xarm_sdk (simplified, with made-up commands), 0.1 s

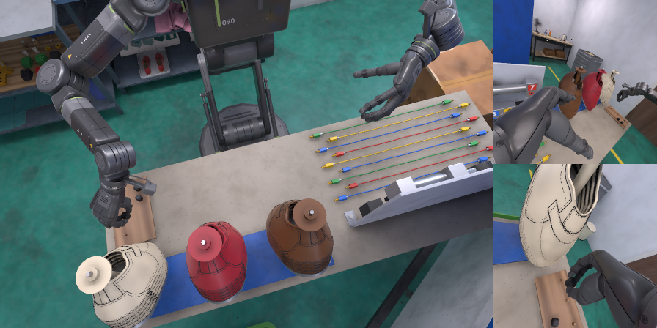R 472 -452 176, -5 -1 -100, 70 -72 -3, 14, tips 15 32 125, 24 60 126, 6 61 126, -10 43 56, -22 42 51. L 391 216 378, -19 -83 -53, -96 26 -7, 96, tips 16 12 123, 21 -102 125, 3 -106 126, -13 -107 122, -27 -102 104. Base. Camera 745 -155 993, -37 8 -92, 26 97 -2
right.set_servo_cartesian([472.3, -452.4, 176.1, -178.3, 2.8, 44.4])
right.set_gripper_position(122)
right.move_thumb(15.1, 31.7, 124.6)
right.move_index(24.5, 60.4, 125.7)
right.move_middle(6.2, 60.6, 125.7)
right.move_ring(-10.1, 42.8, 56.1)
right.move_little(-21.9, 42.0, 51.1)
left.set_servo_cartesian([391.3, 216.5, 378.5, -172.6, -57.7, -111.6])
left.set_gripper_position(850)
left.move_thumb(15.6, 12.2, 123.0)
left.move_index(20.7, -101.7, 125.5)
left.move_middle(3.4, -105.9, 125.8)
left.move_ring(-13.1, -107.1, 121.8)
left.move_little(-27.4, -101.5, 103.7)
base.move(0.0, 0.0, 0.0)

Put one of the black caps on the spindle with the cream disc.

right.set_servo_cartesian([507.8, -453.9, 248.3, -177.5, 2.2, 48.4])
right.set_gripper_position(3)
right.move_thumb(16.4, 40.0, 122.4)
right.move_index(23.0, 53.5, 123.1)
right.move_middle(6.1, 56.8, 124.3)
right.move_ring(-10.2, 43.1, 55.9)
right.move_little(-21.6, 42.1, 51.4)
left.set_servo_cartesian([391.4, 216.5, 378.4, -172.7, -57.6, -111.5])
left.move_thumb(15.2, 11.6, 123.4)
left.move_index(21.0, -104.9, 124.8)
left.move_middle(3.4, -106.1, 125.8)
left.move_ring(-12.9, -106.3, 121.8)
left.move_little(-28.0, -104.3, 101.9)
